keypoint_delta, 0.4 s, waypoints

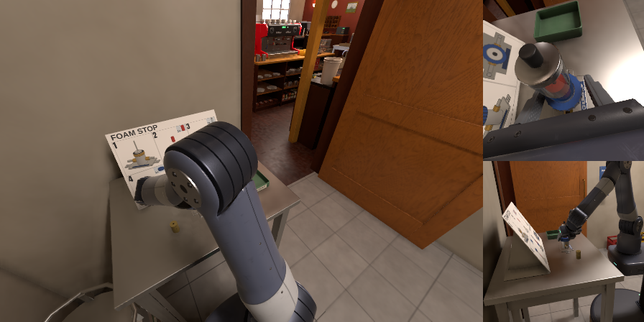R -127 517 433, 55 67 49, 66 0 -75, 68. Camera 580, 0 63 78, 100 0 0

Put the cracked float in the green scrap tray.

R461445445469500512495499521
